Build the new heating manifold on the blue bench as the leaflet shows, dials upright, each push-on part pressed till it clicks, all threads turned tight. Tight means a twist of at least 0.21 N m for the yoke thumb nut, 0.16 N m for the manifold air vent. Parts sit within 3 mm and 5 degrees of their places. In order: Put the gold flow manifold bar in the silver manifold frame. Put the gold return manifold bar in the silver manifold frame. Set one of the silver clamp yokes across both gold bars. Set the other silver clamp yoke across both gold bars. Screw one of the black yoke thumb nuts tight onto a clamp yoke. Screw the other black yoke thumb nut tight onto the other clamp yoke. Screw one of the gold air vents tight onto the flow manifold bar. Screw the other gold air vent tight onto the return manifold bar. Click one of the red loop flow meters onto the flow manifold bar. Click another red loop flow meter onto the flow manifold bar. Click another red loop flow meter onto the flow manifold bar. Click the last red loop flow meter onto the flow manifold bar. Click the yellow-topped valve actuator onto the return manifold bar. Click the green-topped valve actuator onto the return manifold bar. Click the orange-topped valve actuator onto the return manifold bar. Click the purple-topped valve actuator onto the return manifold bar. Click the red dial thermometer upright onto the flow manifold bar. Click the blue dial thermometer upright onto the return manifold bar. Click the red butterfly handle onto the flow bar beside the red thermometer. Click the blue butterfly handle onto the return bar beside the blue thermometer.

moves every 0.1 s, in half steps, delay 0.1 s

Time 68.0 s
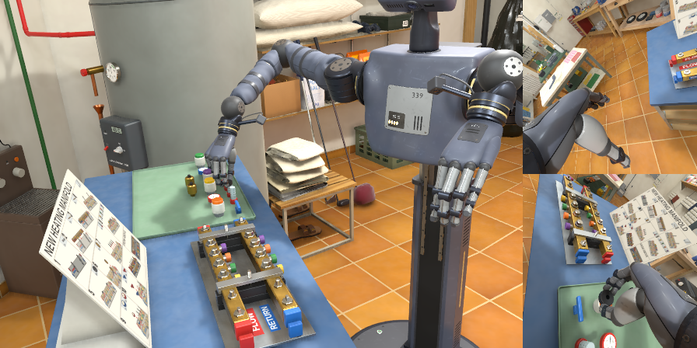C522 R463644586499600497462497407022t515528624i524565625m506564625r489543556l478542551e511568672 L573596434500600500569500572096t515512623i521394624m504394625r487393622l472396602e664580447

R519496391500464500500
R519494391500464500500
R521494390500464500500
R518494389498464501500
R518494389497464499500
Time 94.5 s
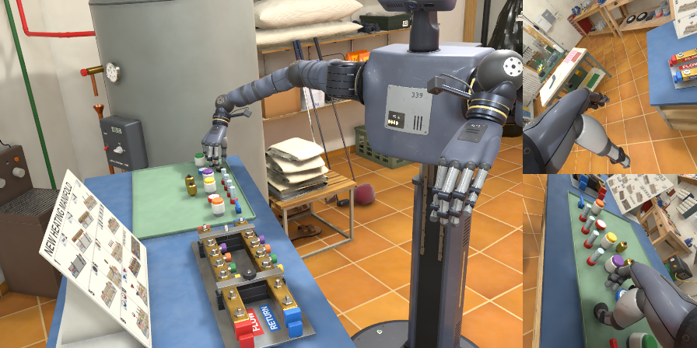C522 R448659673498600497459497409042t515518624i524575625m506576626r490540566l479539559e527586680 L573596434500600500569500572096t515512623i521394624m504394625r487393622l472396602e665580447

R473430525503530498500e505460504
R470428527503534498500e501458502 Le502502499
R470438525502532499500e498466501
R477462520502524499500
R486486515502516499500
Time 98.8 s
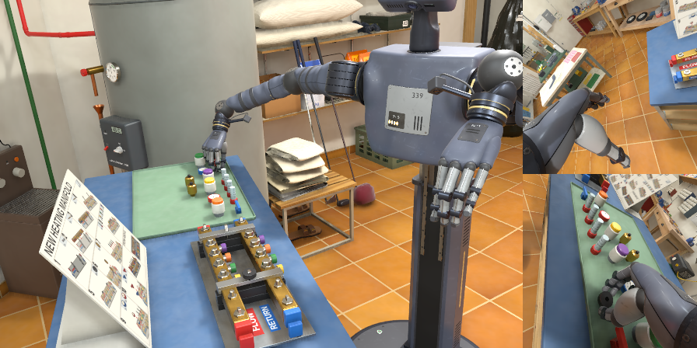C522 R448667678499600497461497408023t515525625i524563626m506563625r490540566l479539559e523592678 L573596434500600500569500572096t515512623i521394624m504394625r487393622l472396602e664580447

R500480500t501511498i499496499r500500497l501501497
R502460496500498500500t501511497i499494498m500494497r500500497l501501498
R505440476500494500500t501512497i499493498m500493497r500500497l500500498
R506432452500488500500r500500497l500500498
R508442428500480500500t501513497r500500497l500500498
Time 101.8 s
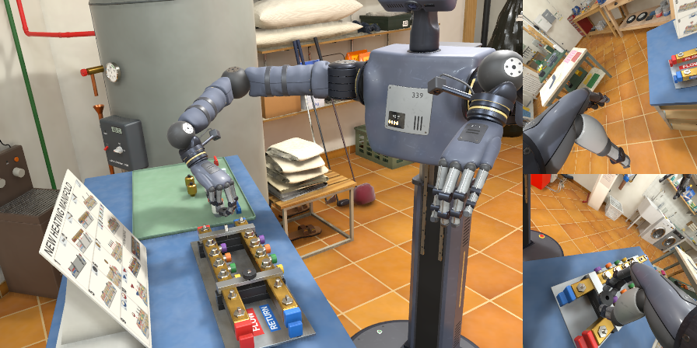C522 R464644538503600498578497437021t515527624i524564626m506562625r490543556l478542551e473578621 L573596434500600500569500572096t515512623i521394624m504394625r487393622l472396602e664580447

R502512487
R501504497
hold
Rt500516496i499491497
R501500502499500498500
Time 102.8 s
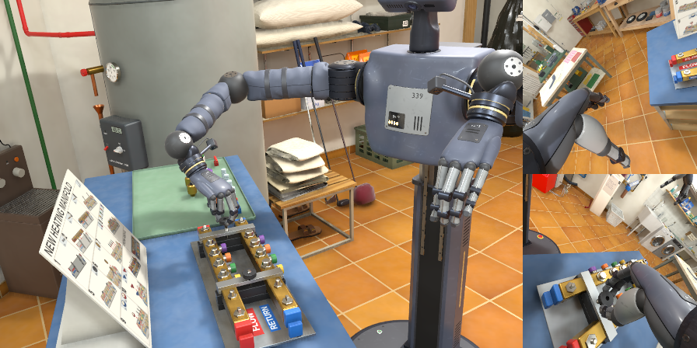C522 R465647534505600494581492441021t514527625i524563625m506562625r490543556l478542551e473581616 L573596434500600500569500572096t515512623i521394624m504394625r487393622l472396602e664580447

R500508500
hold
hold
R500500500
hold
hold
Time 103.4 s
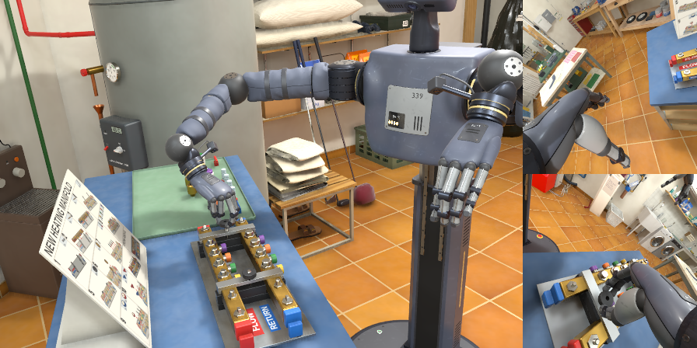C522 R465649534505600493581492441021t514527625i524563625m506562625r490543556l478542551e473581616 L573596434500600500569500572096t515512623i521394624m504394625r487393622l472396602e664580447

R500504500
R500508500
R500510500
R500508500500506500500t502517495i499493498
R501504502500536500500
R501502502500568500500
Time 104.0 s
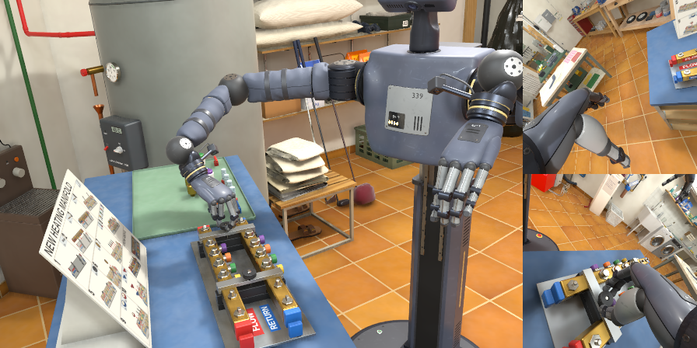C522 R465651533505600494580492440021t514527624i524564625m506563625r490543556l478542551e473582616 L573596434500600500569500572096t515512623i521394624m504394625r487393622l472396602e664580447

R501502502500584500500e518482573
R501502502500580500500
R503500501497550499500
R502500499497518499500t503515496i498491497m500490496
hold
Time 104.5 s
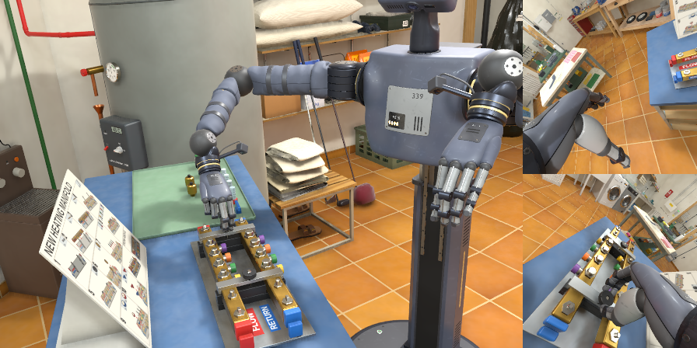C522 R465651534500600492530492405021t513528624i524564626m506563626r490543556l478542551e477579631 L574596434500600500569500572096t515512623i521394624m504394625r487393622l472396602e664581447

hold
R502500496504500500500t503512497i499494498m500493497
R505500492510500501500t501504499i500498499m500498499
R512504486512500500500t500499500i500501500m500501500
R523506477512500500500t500499500i500503501m500503501
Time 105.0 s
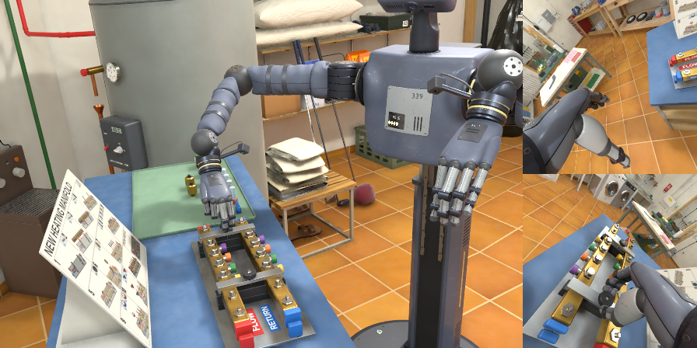C522 R465651533500600495529495404022t514526624i524563625m507562625r490543556l478542551e476578630 L573596434500600500569500572096t515512623i521394624m504394625r487393622l472396602e664581447

R530502475t501500500i500505501m500505501
R530500475t502503499i500505500m500505500
R520502472t503504499i500509500m500510500r500498504l501498502
R507504465t502506499r500499503l500499503e491496466
R490504464t500508499r500498507l501498506e491496461
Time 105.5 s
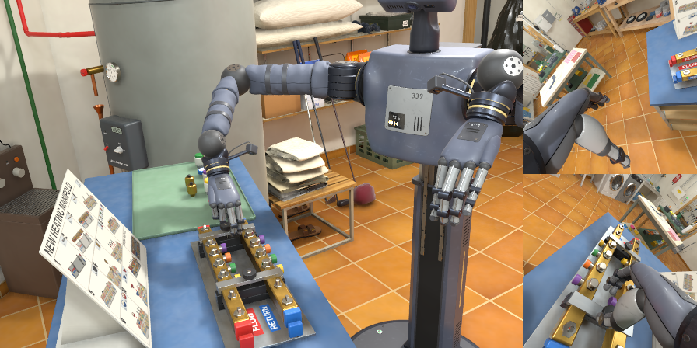C522 R471651529500600500528500404042t516513625i524569626m507569626r490543557l478541551e474577624 L573596434500600500570500572096t515512623i521394624m504394625r487393622l472396602e664581447

R476504472t497508499r500499504
R464502486t493507499m500500499l500500502
R460500503t491501500r500500502l500500502
R465500519t490496501
R476502530t492492501r500500502l501499502
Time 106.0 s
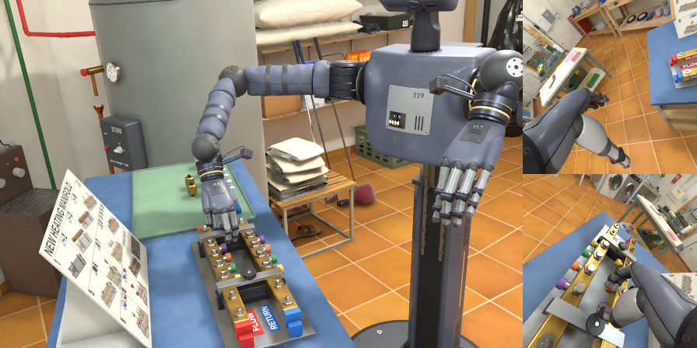C522 R467651522500600500528500404033t518527623i524574626m507574625r490541563l478540557e473577618 L574596433500600500569500572096t515512623i521394624m504394625r487393622l472396602e665580447

R493504535t496490501r500500502
R511504531t500489501l500500501
R524502521t503492501r500499501
R532500511t505494501
R533500501t508498501
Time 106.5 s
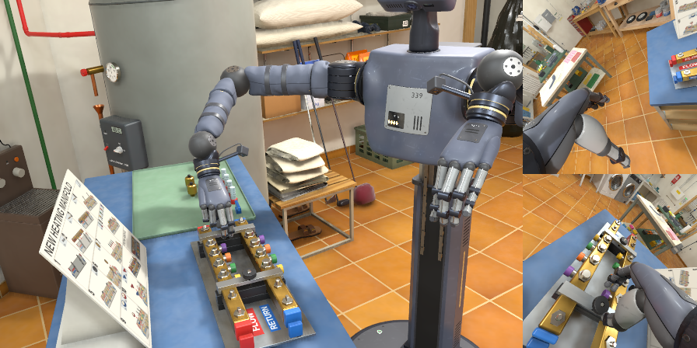C522 R465652529499600500529500404044t507516624i524574626m507574625r490541566l479539559e474577624 L573596434500600500569500572096t515512623i521394624m504394625r487393622l472396602e664580447

R532498491t509502501
R519500477t508506500e495494480
R507502468t506509500e492490467
R491502468t502509500e492496467
R479502473t498510500
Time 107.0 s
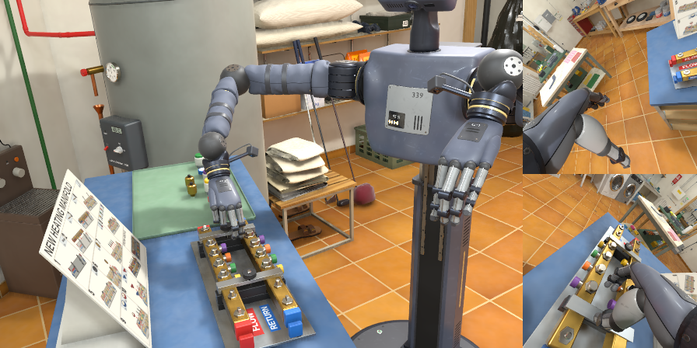C522 R471652527500600500529500404049t520511625i524574626m507574625r490540566l479539559e474576622 L573596434500600500569500572096t515512623i521394624m504394625r487393622l472396602e664580447

R468500484t494509499
R461500500t491505499
R463500515t488499500
R473500530t489493501
R491502536t492489501
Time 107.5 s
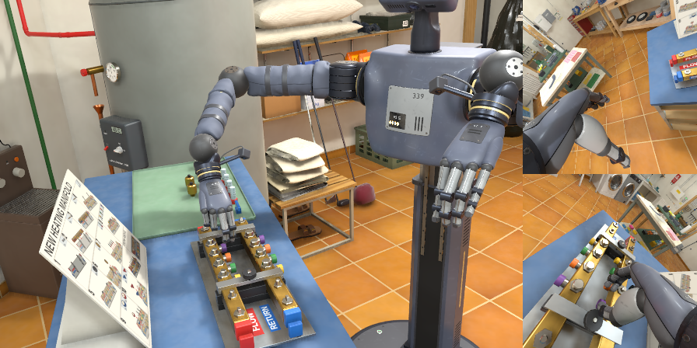C522 R465651523500600500528500404030t518529623i524574626m507574625r490540566l479539559e473577618 L574596433500600500569500572096t515512623i521394624m504394625r487393622l472396602e664581447

R509504534t496487501
R524504525t501487501
R531504514t505490501
R534500503t508495501
R532498491t510501501
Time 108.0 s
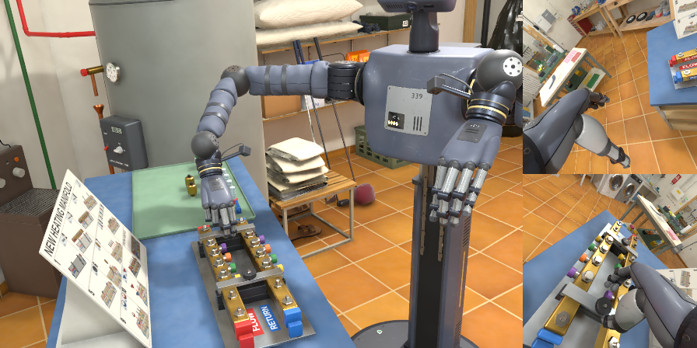C522 R467652530500600500529500404047t506512623i524574626m507574625r490540566l479539559e474577625 L573596434500600500570500572096t515512623i521394624m504394625r487393622l472396602e664581447

R522498478t509505501
R508500467t507508501
R491502466t503511500e492496467
R478502471t499512500e493496469
R468500484t494511500
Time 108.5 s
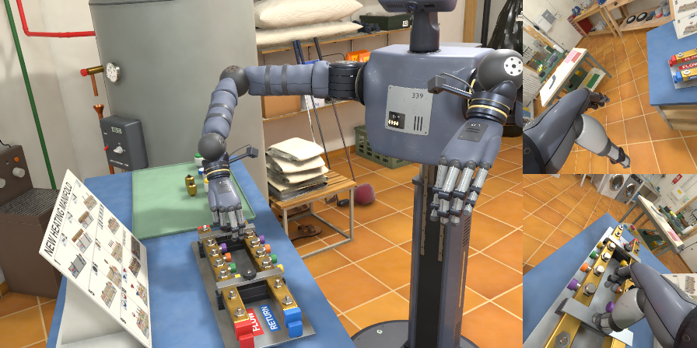C522 R471652525500600500529500404049t523511625i524574626m507574625r490540566l479539559e473577620 L573595434500600500570500572096t515512623i521394624m504394625r487393622l472396602e664580447

R460500498t491507500
R464502517t489500500
R474502531t490495500
R489502541t492491500
R505504544t497488501
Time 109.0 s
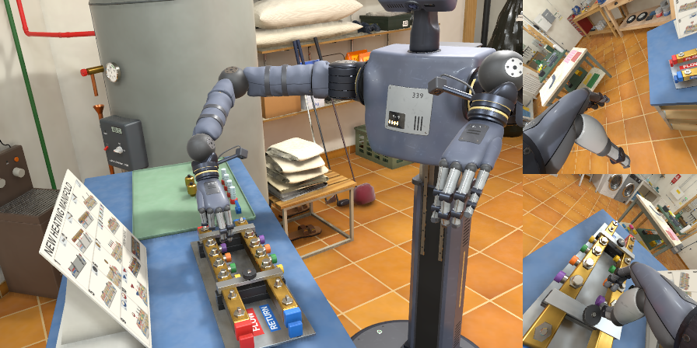C522 R464651525500600500529500404030t514530623i524574626m507574625r490540566l479539559e473577620 L573596433500600500569500572096t515512623i521394624m504394625r487393622l472396602e664580447

R512502540t501487501
R512500532t504490501
R506498518t505497501
Rt504503500
hold
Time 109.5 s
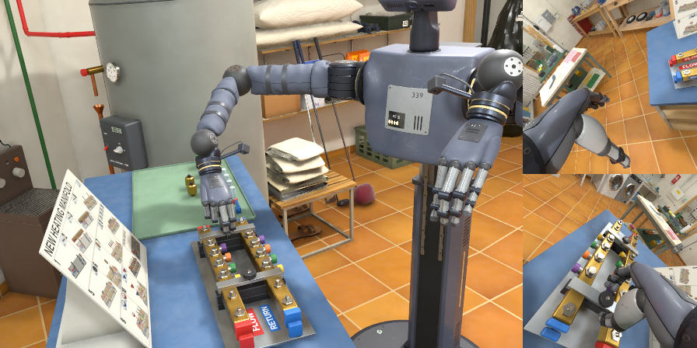C522 R465652534500600500529500404045t512514624i524574626m507574625r490540566l479539559e475578628 L573596434500600500570500572096t515512623i521394624m504394625r487393622l472396602e664580447

R500500500
R502500499
R512500488
R522502478
R526500478
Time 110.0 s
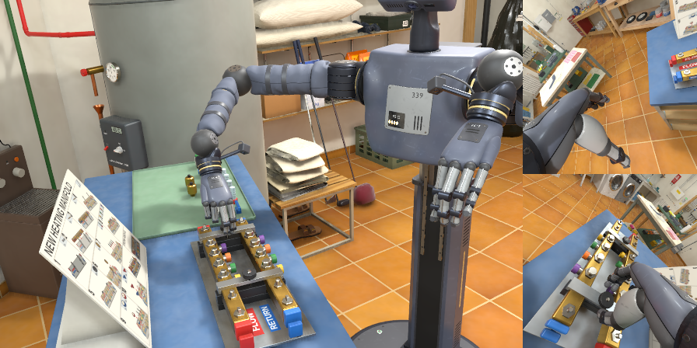C522 R466652532500600500529500404041t515518624i524574626m507574625r490540566l479539559e475578627 L573596434500600500569500572096t515512623i521394624m504394625r487393622l472396602e664580447

R527498479t500503500e497490483
R520498474t501507500
R507500465t500510500
R490502464t499511500
R477502469t496510499
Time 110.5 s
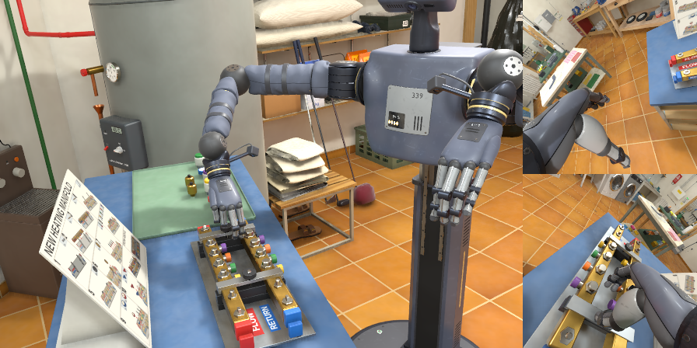C522 R472652527500600500529500404045t519514625i524574626m507574625r490540566l479539559e474577622 L574595434500600500570500572096t515512623i521394624m504394625r487393622l472396602e664580447

R463500485t494506499
R460500503t493501499
R469498518t496498500
R481496530t497495500
R495498535t500494501
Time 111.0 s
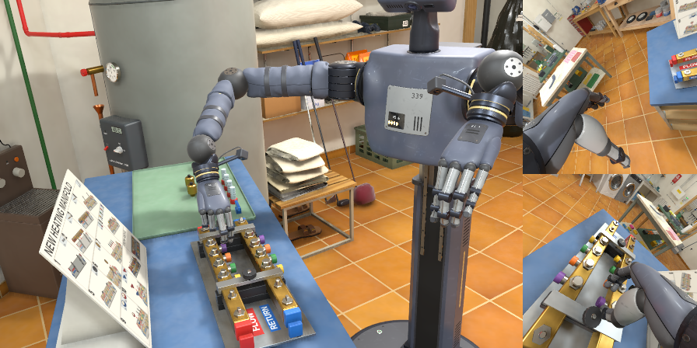C522 R464652524500600500529500404033t513526623i524574626m507574625r490540566l479539559e473578619 L573596433500600500569500572096t515512623i521394624m504394625r487393622l472396602e664580447

R508502537t502493501
R513500534t504494501
R513498530t506495501
R507496517t504498500
Rt501501500
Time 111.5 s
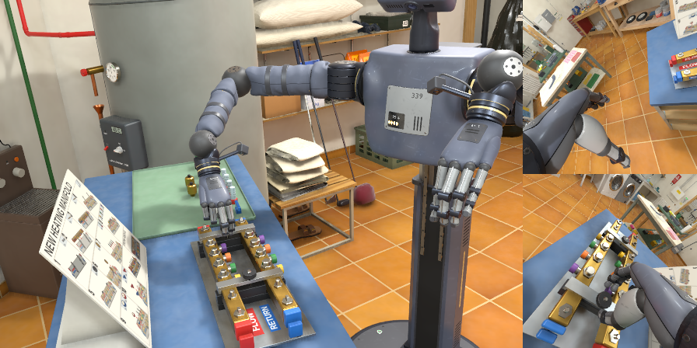C522 R465652533500600500529500404041t514518624i524574626m507574625r490540566l479539559e475578627 L573596434500600500569500572096t515512623i521394624m504394625r487393622l472396602e664580447

hold
hold
R510502489e494494490
R523502480e496494481
R529500478e496494486
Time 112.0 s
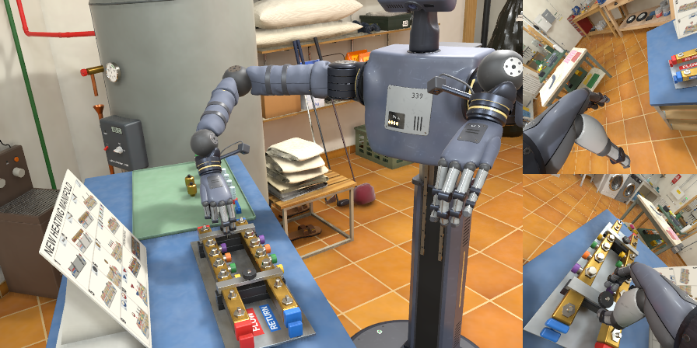C522 R466652533500600500529500404041t515519624i524574626m507574625r490540566l479539559e475578627 L573596434500600500570500572096t515512623i521394624m504394625r487393622l472396602e664580447

R530498480e496494486
R520498472t501506500
R508500463t500508499
R489502462t499509499
R473502467t496508499
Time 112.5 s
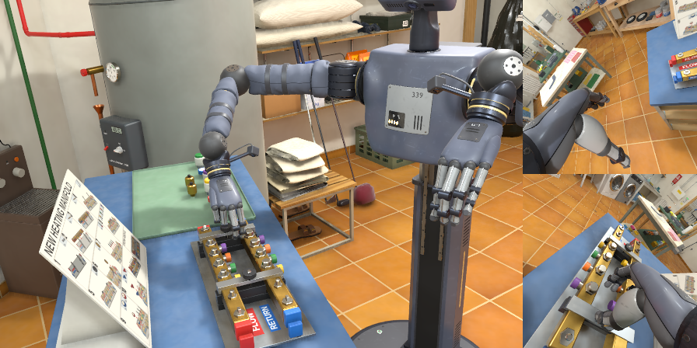C522 R472652525500600500529500404042t519517625i524574626m507574625r490540566l479539559e473577620 L574596434500600500569500572096t515512623i521394624m504394625r487393622l472396602e664580447

R462502483
R460500503t494500500
R468498521t499497500
R479496531t500496500
R496498537t502496501
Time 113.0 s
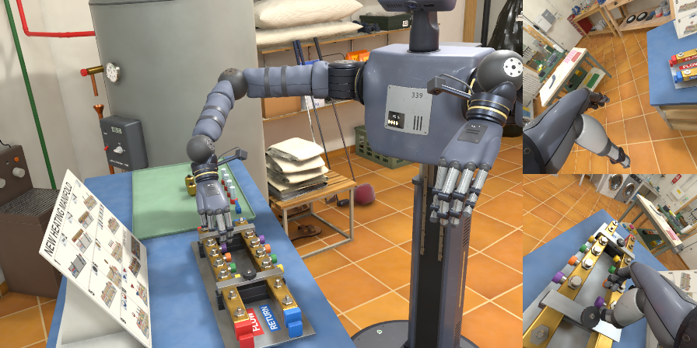C522 R463652524500600500529500404036t513523624i524574626m507574625r490540566l479539559e473579620 L573596434500600500569500572096t515512623i521394624m504394625r487393622l472396602e664580447

R508500537t502496501
R513500534
R515498529t504498500
R507496517
R503500505t500501500e499494503
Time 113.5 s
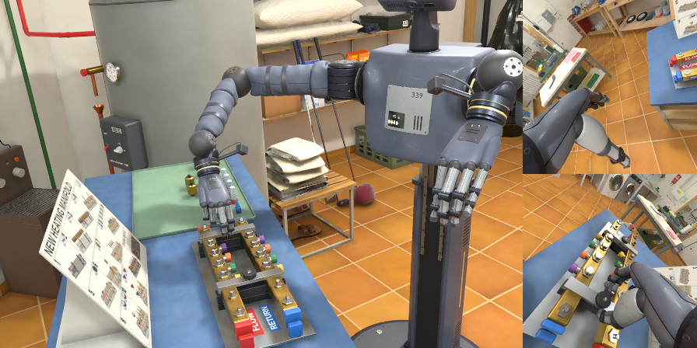C522 R465652533500600500529500404041t515518625i524574626m507574625r490540566l479539559e475579627 L573596434500600500569500572096t515512623i521394624m504394625r487393622l472396602e664580447

hold
hold
R500500500500484500500t500504500i500494500m500496501
R501498502500466500500t500506500
R501500502500450500500i500493500m500495500
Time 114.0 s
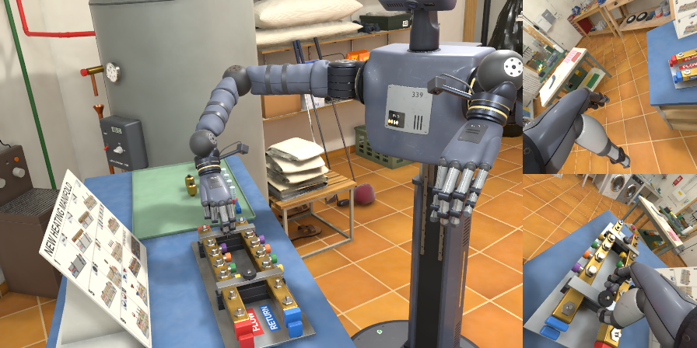C522 R465652533500600500533500406039t515520625i524573626m507574625r490540566l479539559e475578627 L573596434500600500569500572096t515512623i521394624m504394625r487393622l472396602e664580447

R502500499500446500500t500505500i500493500m500494500
R501500497500464500500t500505500i500493500m500494500
Rt500505500i500493500m500494500
R500498500500498500500t499500499i499498499m500494499
Rt499503499i499496499m500499499
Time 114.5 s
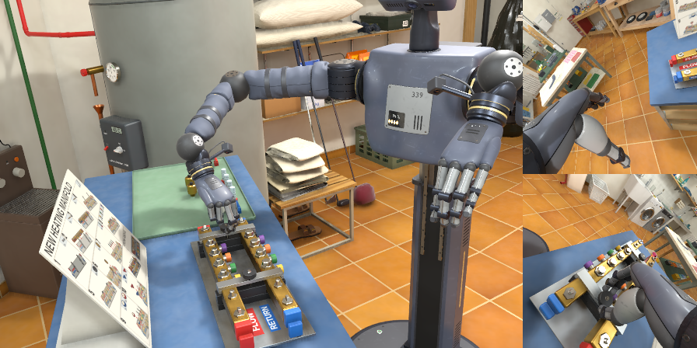C522 R465652533500600500563500422024t516526625i525564626m507565626r490540566l479539559e473581621 L573596433500600500569500572096t515512623i521394624m504394625r487393622l472396602e664580447

Rt500513497i498491498m499495498r500500499l500500499
R498500501500508500500t502524493i498487496m499490496r500500497l501500497
R499500503500542500500i498487496e505486527
R498500501500576500500t502523493i498486495m500490496r500500497l501501497
R498500501500580500500r500500497l501500498e513472541 Le502502499
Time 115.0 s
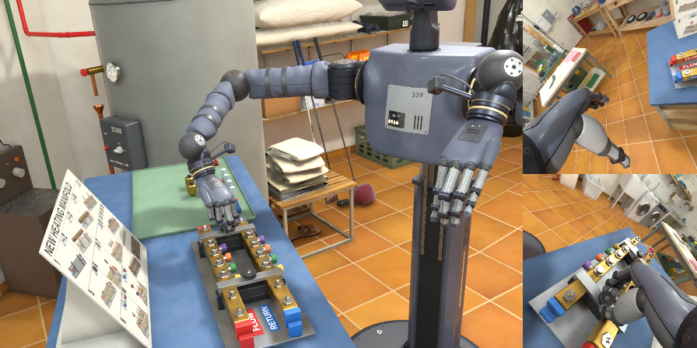C522 R465652533500600500552500415021t515527624i524563626m506563625r490540563l479539557e474579623 L573596434500600500569500572096t515512623i521394624m504394625r487393622l472396602e664580447

R498500501500566500500t503524492i497486495m500489495r500500497l500500498
R500500500500558500500t504527491i496485495m500488495r500500497l500500498
R501500502500558500500t505528490i496484494r500500497l500500498e506496518
R501500502500560500500t505521493i497487496m500491496l500501498
R499500503500560500500t506523493m499490496r500501498l500501498
